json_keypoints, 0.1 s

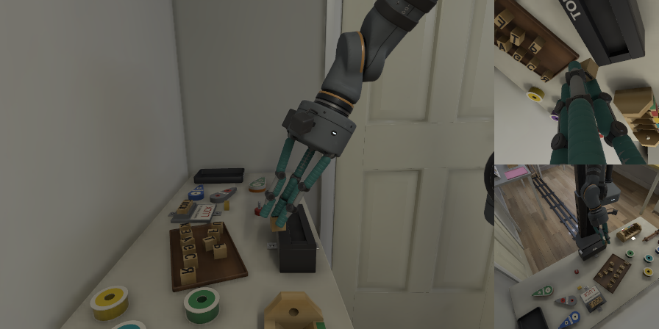R 531 -152 108, 44 18 -88, -81 -35 -48, 21. Base. Camera 459 311 320, 24 -94 -25, -97 -24 -4
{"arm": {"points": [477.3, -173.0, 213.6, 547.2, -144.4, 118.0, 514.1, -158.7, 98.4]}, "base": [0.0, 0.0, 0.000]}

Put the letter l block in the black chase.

{"arm": {"points": [452.4, -174.5, 210.7, 522.4, -156.4, 113.3, 492.2, -164.6, 96.5]}}
